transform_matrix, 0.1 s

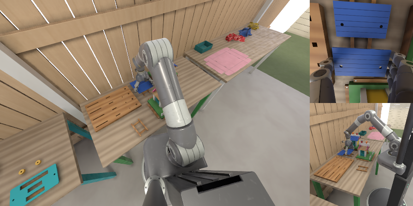R 681 114 65, 2 -3 -100, 40 -92 3, 152, tips 0 -89 176, 30 88 178, 0 87 178, -30 88 178. Base. Camera 8 143 812, 53 -11 -84, -20 -98 0
matrix: 0.917 0.398 0.016 0.681 0.399 -0.917 -0.025 0.114 0.004 0.030 -1.000 0.065; gripper: 0.152; thumb: 0.000 -0.089 0.176; index: 0.030 0.088 0.178; middle: 0.000 0.087 0.178; ring: -0.030 0.088 0.178
base: 0.000 0.000 0.000

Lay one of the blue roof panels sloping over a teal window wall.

matrix: 0.940 0.340 -0.002 0.683 0.340 -0.940 0.001 0.104 -0.001 -0.001 -1.000 0.123; gripper: 0.139; thumb: 0.000 -0.083 0.179; index: 0.030 0.085 0.180; middle: 0.000 0.084 0.179; ring: -0.030 0.085 0.180
base: 0.000 0.000 0.001
